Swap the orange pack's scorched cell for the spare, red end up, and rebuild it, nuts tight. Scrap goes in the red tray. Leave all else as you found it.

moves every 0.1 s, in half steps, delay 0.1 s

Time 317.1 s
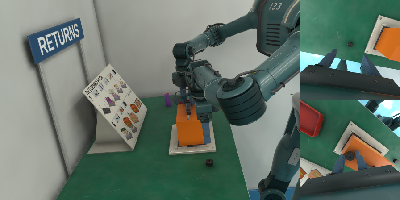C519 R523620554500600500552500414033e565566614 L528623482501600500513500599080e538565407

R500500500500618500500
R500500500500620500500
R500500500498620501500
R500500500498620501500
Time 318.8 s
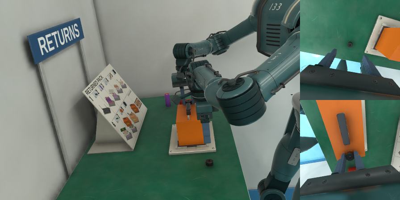C519 R523620554500600500401500510025e568576612 L528623482501600500513500599080e538565406

R500500500500450500500
R500500500500404500490
R500500500500384500500
R500500500502382499500
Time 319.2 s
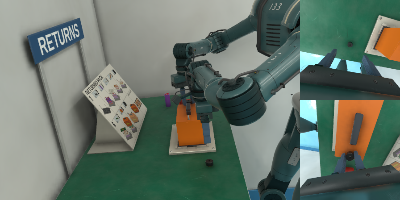C519 R523620554500600500407500463025e567574612 L528623482500600500513500599080e538565407

R500500500502380499500
R500500500502380499500
R500500500502380499500
R498500501502382499500
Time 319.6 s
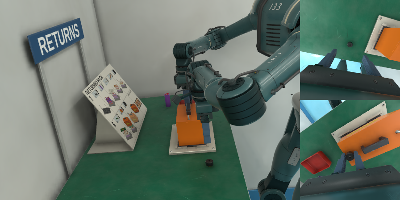C519 R523620554500600499470499404025e566570614 L528623482501600500513500599080e538565407

R498500501502380499500
R498500501503380501500
R498500501503382501500
R498500501503380501500
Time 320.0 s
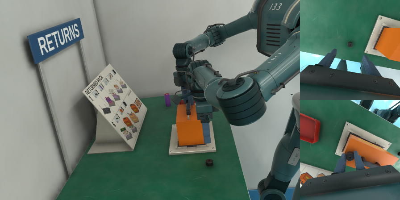C519 R523620554500600499556499417025e566566614 L528623482500600500513500599080e538565407

R498500501503380501500
R498500501503382501500
R498500501503380501500
R498500501503380501500
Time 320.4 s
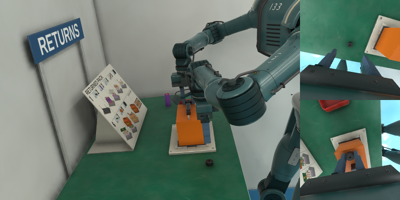C519 R523620554501600499598499481025e565563615 L528623482500600500513500599080e538565407

R498500501503380501500
R498500501502382499500
R499500503502380499500e497482503
R499500503502380499500
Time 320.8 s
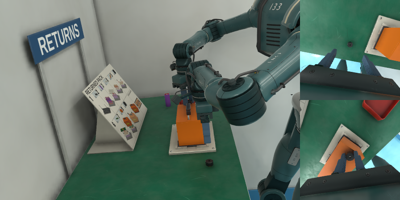C519 R523620554500600500576500564025e564560615 L528623482500600500513500599080e538565407

R499500503502382499500
R499500503502380499500
R499500503502380499500
R499500503502390499500
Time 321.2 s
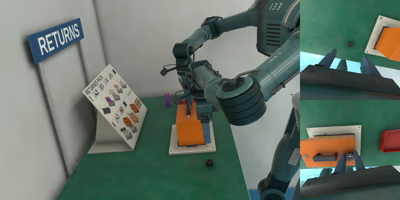C519 R523620554500600499497501600025e563557616 L528623482500600500513500599080e538565406

R499500503502432499500
R499500503503474501500
hold
hold
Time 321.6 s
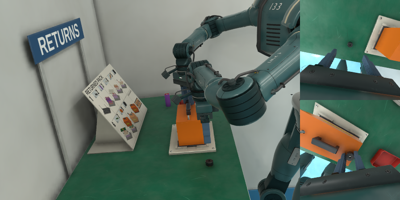C519 R523620554500600499446501584025e563556616 L528623482501600500513500599080e538565407

R499500503503552501510
R499500503503602501508
R500502500500620500500e499504498
R501502497500618500500
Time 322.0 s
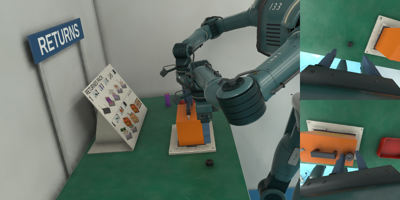C519 R523620554500600500480500598033e563557616 L528623482501600500513500599080e538565407

R502500499500618500500
R500500500499620503500
R500500500499620503500
R500500500500620500500
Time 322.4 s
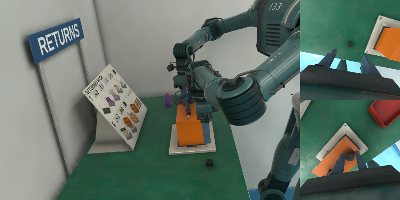C519 R523620554500600500572500569033e564559615 L528623482501600500513500599080e538565407

R500500500500620500500
R500500500498620501500
R501500497498618501500
R500500500500618500500
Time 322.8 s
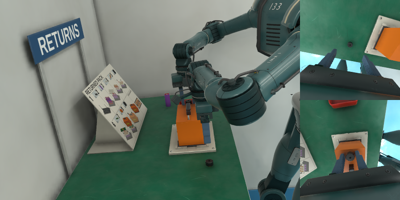C519 R523620554500600500599500487033e564562615 L528623482501600500513500599080e538565407

R500500500500620500500
R499500498499620503500
R500500500501620502500
R500500500500620500500e501510497
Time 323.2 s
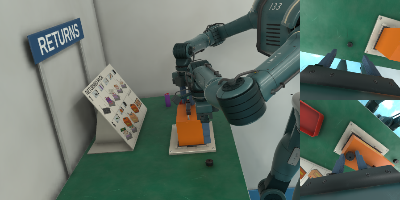C519 R523620554500600500561500421033e565566614 L528623482501600500513500599080e538565407

R500500500498618501500
R500500500498618501500
R500500500500620500500
R500500500500620500500
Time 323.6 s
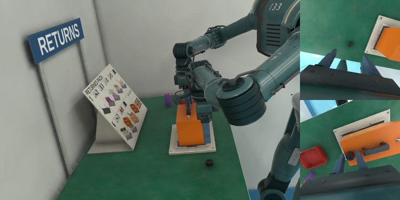C519 R523620554500600500477500403033e566569614 L528623482501600500513500599080e538565407

R500500500500620500500
R499500498500618500500
R500500500500620500500
R500500500498612501500
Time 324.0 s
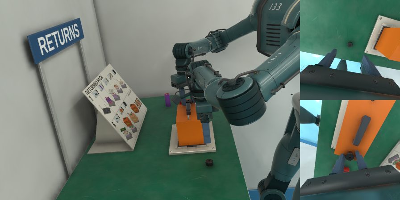C519 R523620554500600500405500468033e567573612 L528623482500600500513500599080e538565406

R500500500500568500500
R500502500500524500500
R500500500
hold
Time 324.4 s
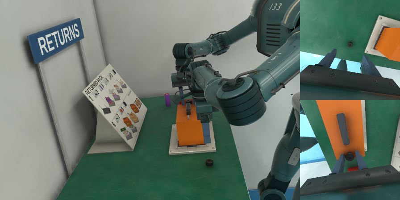C519 R523620554500600500401500510033e568576611 L528623482501600500513500599080e538565406

R500500500500500500484
hold
hold
hold
R500500500500490500500
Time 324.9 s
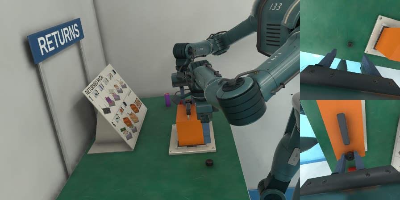C519 R523620554500600500401500510025e568576611 L528623482500600500513500599080e538565407

R500500500500450500492
R500500500500406500500
R500500500502386499500
R500500500503382501500
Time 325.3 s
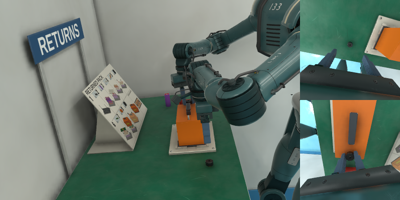C519 R523620554500600500403500474024e568574612 L528623482501600500513500599080e538565407

R500500500500380500500
R500500500502380499500e494476506
R500500500502380499500
R500500500502380499500
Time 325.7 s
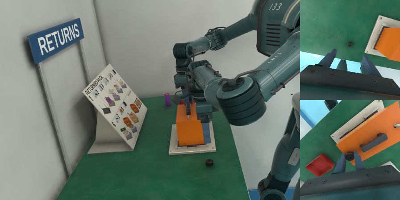C519 R523620554500600500460500409024e566570614 L528622482500600500513500599080e538565407

R498500501502380499500
R498500501502380499500
R498500501502382499500
R498500501502382499500
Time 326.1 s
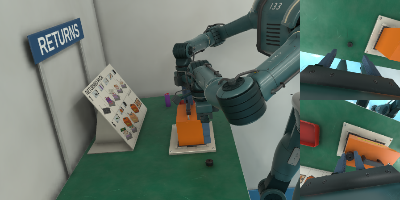C519 R523620554500600500547499411024e565566614 L528623482500600500513500599080e539565406

R498500501503380501500
R498500501501380502500
R498500501502380499500
R498500501502380499500
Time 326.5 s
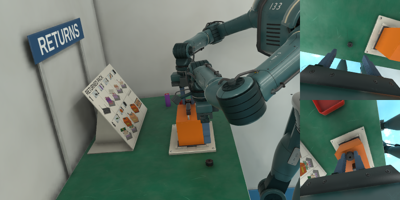C519 R523620554500600500595500470024e565563615 L528623482500600500513500599080e538565407

R498500501500380500500
R499500503500380500500
R499500503502382499500
R499500503502382499500
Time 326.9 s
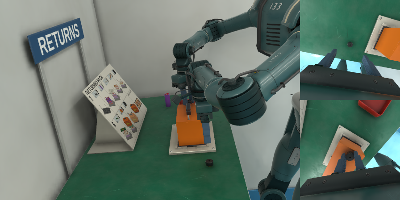C519 R523620554500600500576500565024e564560615 L528623482500600500513500599080e539565406

R499500503502380499500
R499500503502380499500
R499500503502382499500e493482498
R499500503502390499500
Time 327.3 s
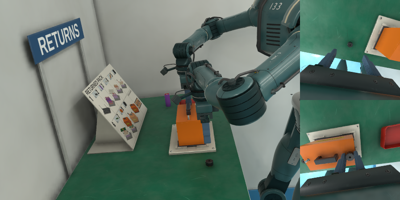C519 R523620554500600499508501600024e563558616 L528623482500600500513500599080e538565407

R499500503503430501500
R499500503503474501500
hold
hold
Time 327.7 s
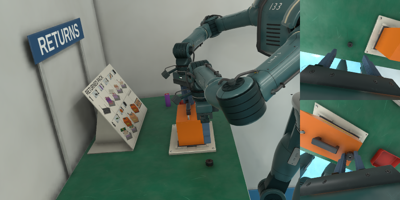C519 R523620554500600499446501584024e563555616 L528623482501600500513500599080e538565407

R499500503503552501510
R499500503503602501509
R500500500500618500500
R501500497498618501500
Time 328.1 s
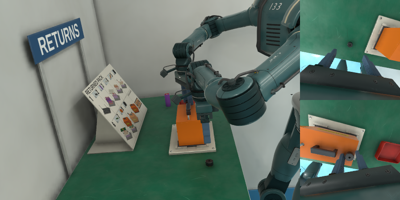C519 R522620554500600500469500595033e563556616 L528623482501600500513500599080e538565407

R502500499501620502500
R500500500500620500500
R500500500498620501500
R500502500499620503500e503504501
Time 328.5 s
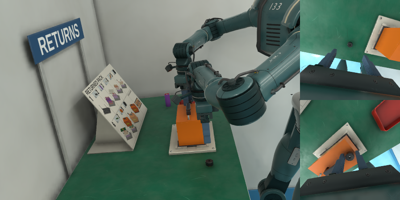C519 R523620554500600500564500577033e564560615 L528623482500600500513500599080e538565407

R500500500501618502500
R500500500500618500500
R500500500498620501500
R500500500498620501500
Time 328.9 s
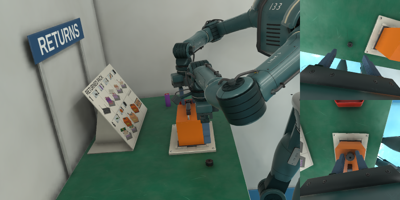C519 R523620554500600500600500499033e564561615 L528623482501600500513500599080e538565407

R500500500498618501500
R499500498500620500500
R499500498500620500500
R500500500501618502500
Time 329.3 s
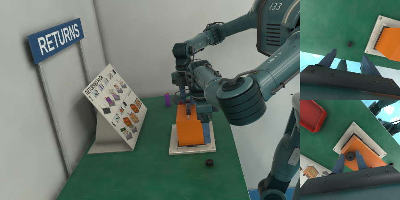C519 R523620554500600500561500421033e565565615 L528623482500600500513500599080e538565407

R500500500501618502500
R502500499498620501500
R500500500498620501500
R500500500500618500500
